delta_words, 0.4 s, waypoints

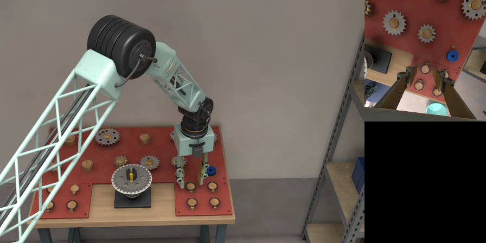R 67 1291 1180, 0 100 0, 97 0 25, 57. Base. Camera 1343, 2 65 76, 100 -3 0

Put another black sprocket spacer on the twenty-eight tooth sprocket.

R down 18 away 1 tipaway 0
